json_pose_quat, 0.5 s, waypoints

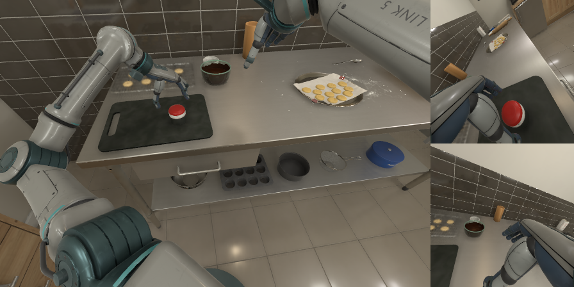R 565 241 294, 11 41 -90, 95 21 22, 90, tips 15 -5 122, 21 99 120, 4 100 123, -12 100 119, -28 98 100. L 458 468 112, -1 0 -100, -91 42 1, 91, tips 15 6 122, 21 -100 120, 4 -101 122, -12 -100 120, -28 -98 100. Camera 114 45 475, 54 38 -75, 58 -82 0
{"right": {"position": [0.565, 0.241, 0.294], "rotation": [0.083, -0.593, -0.774, -0.203], "gripper": 0.090, "thumb": [0.015, -0.005, 0.122], "index": [0.021, 0.099, 0.120], "middle": [0.004, 0.100, 0.123], "ring": [-0.012, 0.100, 0.119], "little": [-0.028, 0.098, 0.100]}, "left": {"position": [0.458, 0.468, 0.112], "rotation": [0.002, 0.540, -0.841, -0.002], "gripper": 0.091, "thumb": [0.015, 0.006, 0.122], "index": [0.021, -0.100, 0.120], "middle": [0.004, -0.101, 0.122], "ring": [-0.012, -0.100, 0.120], "little": [-0.028, -0.098, 0.100]}}

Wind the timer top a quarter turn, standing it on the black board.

{"right": {"position": [0.565, 0.241, 0.295], "index": [0.021, 0.100, 0.120]}, "left": {"position": [0.440, 0.476, 0.152], "rotation": [0.003, 0.540, -0.841, -0.003], "gripper": 0.090, "thumb": [0.015, 0.005, 0.122], "middle": [0.004, -0.100, 0.122], "ring": [-0.012, -0.101, 0.120], "little": [-0.028, -0.099, 0.100]}}
